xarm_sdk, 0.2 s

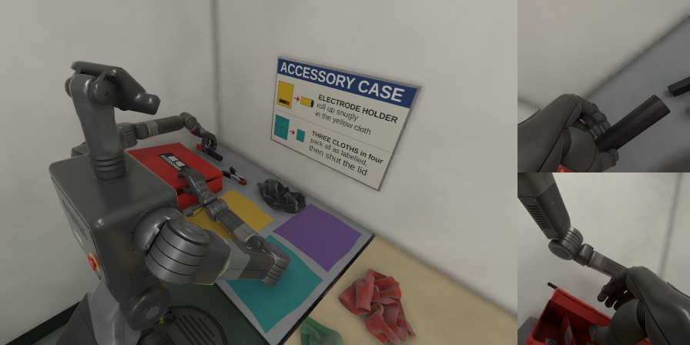R 314 244 935, -4 91 -41, 20 41 89, 32, tips 15 23 124, 21 71 126, 4 70 125, -12 71 122, -27 73 109. L 624 453 883, 0 0 -100, -100 7 0, 27, tips 16 -25 124, 21 -67 125, 4 -67 125, -12 -66 121, -27 -64 109. Base. Camera -124 -537 1559, 64 54 -55, 67 -74 5
right.set_servo_cartesian([313.8, 243.6, 934.6, 115.0, -11.4, 177.3])
right.set_gripper_position(284)
right.move_thumb(15.1, 23.1, 124.2)
right.move_index(21.2, 70.6, 125.6)
right.move_middle(4.1, 69.9, 125.1)
right.move_ring(-12.0, 71.4, 121.6)
right.move_little(-27.4, 73.0, 109.4)
left.set_servo_cartesian([623.6, 453.2, 883.4, -180.0, 0.1, -93.9])
left.set_gripper_position(241)
left.move_thumb(16.3, -25.1, 124.3)
left.move_index(21.4, -67.3, 125.0)
left.move_middle(3.9, -67.3, 125.1)
left.move_ring(-11.9, -66.0, 121.4)
left.move_little(-27.4, -64.0, 109.3)
base.move(0.0, 0.0, 0.0)

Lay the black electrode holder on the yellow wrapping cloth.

right.set_servo_cartesian([314.1, 243.3, 934.9, 115.1, -11.3, 177.3])
right.set_gripper_position(256)
right.move_thumb(15.1, 26.4, 123.4)
right.move_index(21.1, 70.6, 125.6)
right.move_middle(3.4, 70.1, 125.9)
right.move_ring(-12.0, 71.7, 121.6)
right.move_little(-27.3, 72.9, 109.4)
left.set_servo_cartesian([618.2, 452.3, 919.0, -180.0, 0.2, -94.0])
left.set_gripper_position(110)
left.move_thumb(18.3, -53.8, 114.3)
left.move_index(20.7, -51.4, 120.0)
left.move_middle(4.2, -58.9, 121.9)
left.move_ring(-11.8, -63.2, 120.9)
left.move_little(-27.4, -64.6, 109.4)
